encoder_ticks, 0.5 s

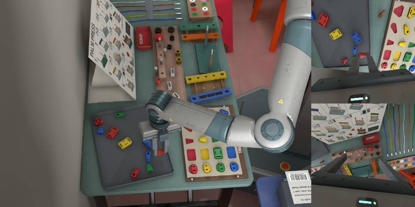R joints 90 4 -100 83 -89 80 -101, 596 85 977, 0 0 -100, 0 -100 0, 128. L joints -8 62 -4 100 60 -83 -43, 413 591 781, 1 1 -100, -80 -60 -1, 26. Torso joints 784. Camera 170 1289 2029, 21 -57 -80, -95 -32 -2
3072,2094,912,2998,1037,2961,903,128,1961,2756,2004,3183,2726,1101,1563,26,784

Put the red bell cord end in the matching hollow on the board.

3072,2093,912,2996,1037,2961,903,128,1787,2766,2016,3397,2667,1146,1571,23,784
